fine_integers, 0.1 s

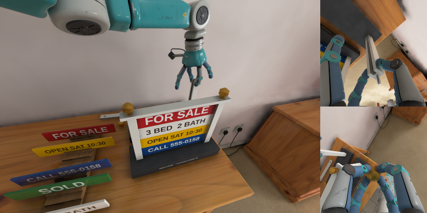R 457 -177 335, 44 11 -89, -81 -38 -44, 21, tips 0 -17 122, 17 0 122, 0 18 123, -18 0 123. L 607 103 225, 12 -15 -98, 74 67 -1, 17, tips 0 15 123, 75 0 122, 0 -16 123, -75 0 122. Base. Head 26 37. Camera 154 38 428, 72 35 -60, 44 -90 0
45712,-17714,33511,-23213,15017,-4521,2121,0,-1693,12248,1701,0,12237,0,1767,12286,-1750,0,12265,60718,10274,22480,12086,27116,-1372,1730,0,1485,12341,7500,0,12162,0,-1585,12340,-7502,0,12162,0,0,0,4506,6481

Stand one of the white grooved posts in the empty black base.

45698,-17720,33527,-23207,15012,-4533,627,0,-693,11846,201,-100,11536,0,102,11438,-250,-100,11565,60732,10215,22127,12098,27116,-1369,248,0,308,11745,7518,0,12165,0,273,11321,-7519,0,12164,1,1,-4,4496,6483
